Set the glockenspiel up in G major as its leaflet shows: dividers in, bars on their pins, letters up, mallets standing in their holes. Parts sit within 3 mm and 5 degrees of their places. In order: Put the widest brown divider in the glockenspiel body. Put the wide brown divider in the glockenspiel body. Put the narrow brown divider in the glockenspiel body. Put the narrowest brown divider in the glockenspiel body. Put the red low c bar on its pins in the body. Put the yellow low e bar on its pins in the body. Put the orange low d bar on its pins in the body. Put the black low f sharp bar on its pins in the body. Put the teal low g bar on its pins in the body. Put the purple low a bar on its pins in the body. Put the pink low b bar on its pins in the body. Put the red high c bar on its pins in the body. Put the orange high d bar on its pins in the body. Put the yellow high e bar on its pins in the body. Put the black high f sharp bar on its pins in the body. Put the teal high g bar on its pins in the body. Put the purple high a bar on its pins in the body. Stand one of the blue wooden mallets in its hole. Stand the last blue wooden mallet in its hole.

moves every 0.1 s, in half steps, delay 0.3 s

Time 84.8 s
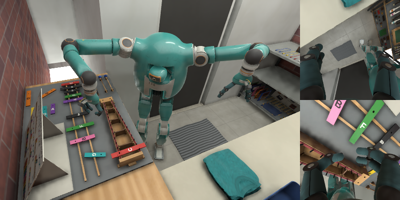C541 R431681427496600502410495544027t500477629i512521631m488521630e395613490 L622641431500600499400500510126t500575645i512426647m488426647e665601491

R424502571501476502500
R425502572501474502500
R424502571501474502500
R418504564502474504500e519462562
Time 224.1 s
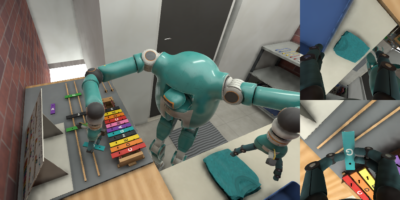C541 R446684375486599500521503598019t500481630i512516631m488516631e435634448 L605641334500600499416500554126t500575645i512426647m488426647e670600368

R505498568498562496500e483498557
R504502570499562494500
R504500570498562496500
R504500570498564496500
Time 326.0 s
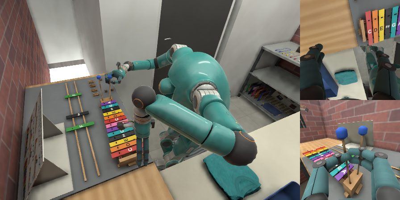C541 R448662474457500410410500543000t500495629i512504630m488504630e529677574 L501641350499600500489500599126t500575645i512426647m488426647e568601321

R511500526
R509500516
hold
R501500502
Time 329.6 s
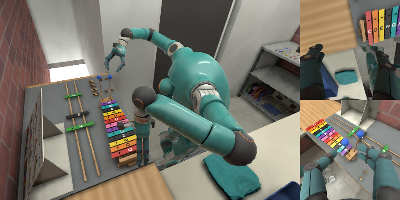C541 R452642484470567432408498538050t500460646i512527647m488527647e509624584 L501641350499600500489500599126t500575645i512426647m488426647e568601321

R476490482534500487500t500503500i500499500m500499500
R473494478534500487500t500503500i500498500m500498500
R469498477534500487500t500507498i500497499m500497499
R468500475534498487500t500501500i500499500m500499500
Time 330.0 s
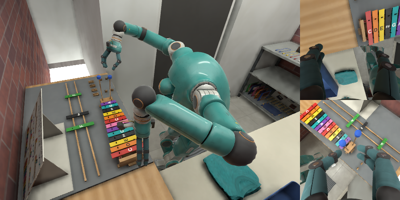C541 R448638482479585451407498537037t500471646i512525646m488525647e493618571 L501641350499600500489500599126t500575645i512426647m488426647e568601321

R468502475534498487500t500501500i500501500m500501500
R470502475534498487500t500499501e471456415
R473504478530500488500e482450424
R481504482523500492500e490458439
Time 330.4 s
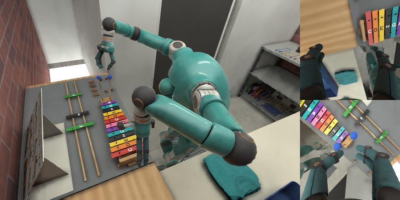C541 R442638477489596474406499535029t500476645i512522646m488522646e481612553 L501641350499600500489500599126t500575645i512426647m488426647e568601321

R487508489517500495500e495472458
R490512494510500497500e498484478
R493514496e500494492
R497508497e502494499
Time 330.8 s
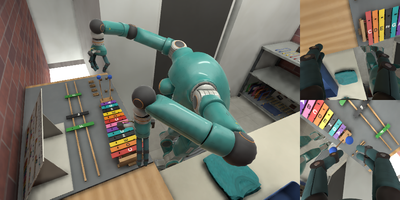C541 R437639473499600496406500534032t500475645i512524646m488524646e476603536 L501641350499600500489500599126t500575645i512426647m488426647e568601321

R500506500e503494503
hold
hold
hold
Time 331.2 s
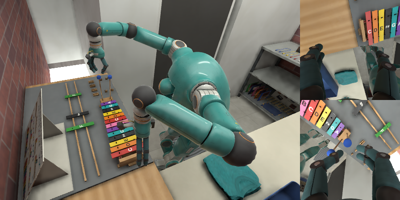C541 R435641473500600500406500534032t500475645i512524646m488524646e476600533 L501641350499600500489500599126t500575645i512426647m488426647e568601321

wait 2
R500510500
R500518500
R500526500
R500528500
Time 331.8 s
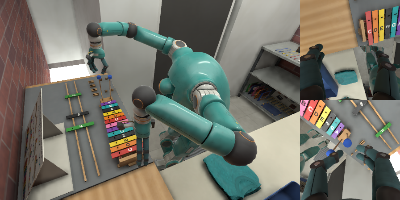C541 R435641473500600500406500534032t500475645i512524646m488524646e476600533 L501641350499600500489500599126t500575645i512426647m488426647e568601321

R498522499
R495512497
R495506497
R496502499
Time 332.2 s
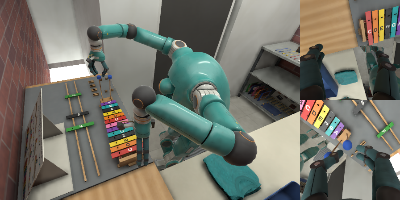C541 R435646473500600500406500534032t500475645i512524646m488524646e476603534 L501641350499600500489500599126t500575645i512426647m488426647e568601321

R498500499
R498500499
R498500499
R498500499
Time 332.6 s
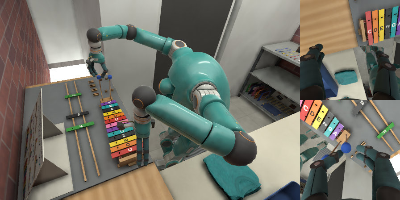C541 R434648472500600500406500534032t500475645i512524646m488524646e476603533 L501641350499600500489500599126t500575645i512426647m488426647e568601321

R498500499
R498500499
hold
hold
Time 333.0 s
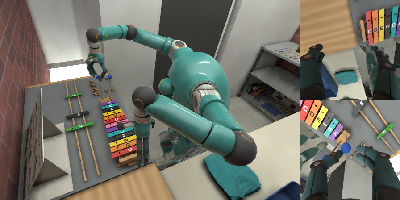C541 R434648472500600500406500534032t500475645i512524646m488524646e476603533 L501641350499600500489500599126t500575645i512426647m488426647e568601321

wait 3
R498500501
hold
hold
R499500498
R503500495
R508500492
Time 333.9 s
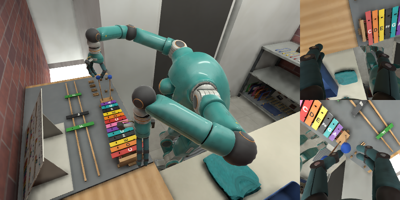C541 R433648472500600500406500534032t500475645i512524646m488524646e475603532 L501641350499600500489500599126t500575645i512426647m488426647e568601321

R509500487
R507498486
R505498486
R505500488
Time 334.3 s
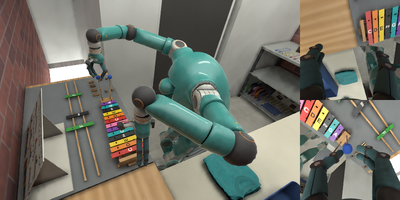C541 R434648470500600500406500534032t500475646i512524646m488524646e475603532 L501641350499600500489500599126t500575645i512426647m488426647e568601321

R506500492
R505500496
R504500499
R504500499
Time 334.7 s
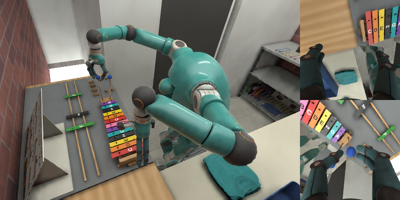C541 R435648468500600500406500534032t500475646i512524646m488524646e475603530 L501641350499600500489500599126t500575645i512426647m488426647e568601321

R505500496
R505500496
R506500498
R506500498
